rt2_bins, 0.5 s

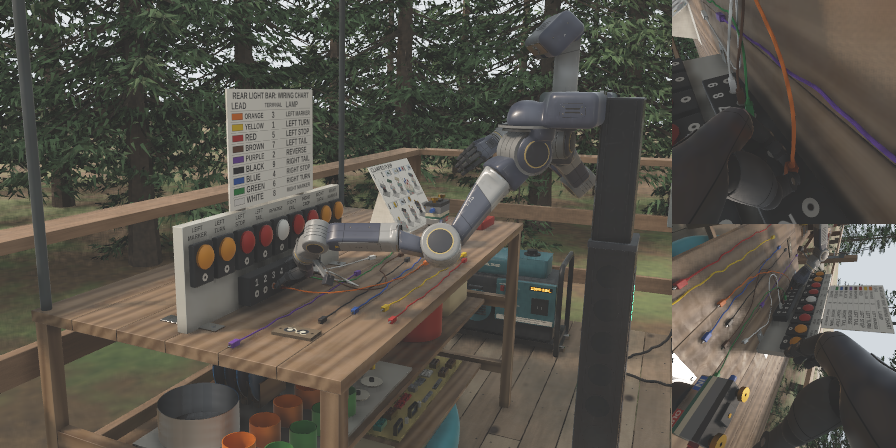R 399 -439 289, 71 0 -71, 0 100 0, 96, tips 15 -12 123, 21 106 124, 4 106 125, -13 107 122, -28 104 102. L 673 358 46, 79 15 -60, 1 97 25, 1, tips 16 -35 124, 16 -57 125, 7 -45 63, -10 -43 56, -22 -42 51. Base. Camera -225 1772 556, 45 -87 -20, -89 -46 0

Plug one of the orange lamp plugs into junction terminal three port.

0 128 128 128 128 128 128 0 128 128 128 128 128 128 128 128 128 128 128 128 128 128 128 126 127 128 128 128 128 232 127 147 134 124 108 135 128 128 129 128 129 129 128 128 129 128 128 128
